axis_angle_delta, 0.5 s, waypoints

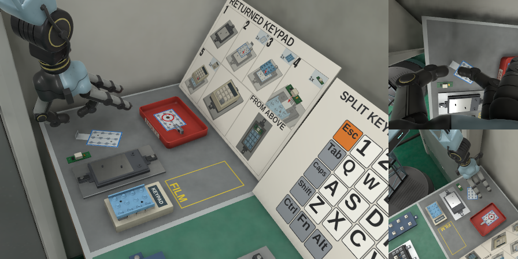R 653 156 60, 21 13 -97, 87 -47 13, 18, tips 0 -22 158, 30 125 157, 0 19 160, -30 125 157. Camera 178 -491 661, 65 42 -64, 57 -82 5

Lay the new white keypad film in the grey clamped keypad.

position: 0.0 0.0 -5.2; rotation: -0.12 0.48 -0.87 0.5; gripper: 1.8; thumb: 0.0 0.0 0.0; index: 0.0 0.0 -0.1; middle: 0.0 0.0 0.0; ring: 0.0 0.0 0.0
